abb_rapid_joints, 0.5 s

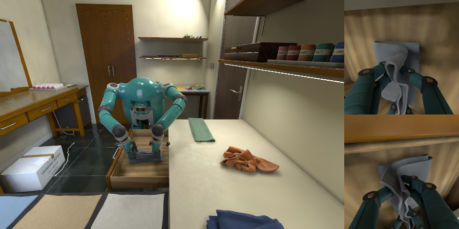R joints 101 20 -54 40 87 -95 -138, 574 15 738, -33 24 -91, -94 0 34, 0, tips 0 -8 145, 12 6 148, -12 6 148. L joints 113 44 -99 58 123 -82 -147, 569 142 738, -34 -13 -93, 94 0 -35, 0, tips 0 3 144, 12 -16 145, -12 -11 149. Torso joints 362. Base. Camera 1428 217 1347, -93 4 -36, 4 100 1
T_ROB_R: MoveAbsJ [100.7,19.9,-53.6,40.3,87.3,-95.3,-138.4], vmax, fine, tool0;
T_ROB_R: g_MoveTo 0.0;
T_ROB_R: Set_thumb [0.0,-8.2,144.7];
T_ROB_R: Set_index [11.5,6.5,147.6];
T_ROB_R: Set_middle [-11.5,6.4,148.4];
T_ROB_L: MoveAbsJ [112.9,44.0,-98.9,58.2,122.9,-81.8,-147.4], vmax, fine, tool0;
T_ROB_L: g_MoveTo 0.0;
T_ROB_L: Set_thumb [0.0,3.1,144.0];
T_ROB_L: Set_index [11.5,-15.6,145.1];
T_ROB_L: Set_middle [-11.5,-11.3,148.9];
Set_torso [362.2];
Set_base [0.0,0.0,0.0];

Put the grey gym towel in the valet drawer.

T_ROB_R: MoveAbsJ [101.3,18.9,-53.6,37.5,87.3,-95.5,-140.1], vmax, fine, tool0;
T_ROB_R: Set_thumb [0.0,0.8,138.7];
T_ROB_R: Set_index [11.5,0.5,141.6];
T_ROB_R: Set_middle [-11.5,-0.6,141.4];
T_ROB_L: MoveAbsJ [112.7,43.5,-99.0,57.4,122.7,-82.1,-147.7], vmax, fine, tool0;
T_ROB_L: Set_thumb [0.0,-1.9,139.0];
T_ROB_L: Set_index [11.5,-10.6,143.1];
T_ROB_L: Set_middle [-11.5,-0.3,141.9];
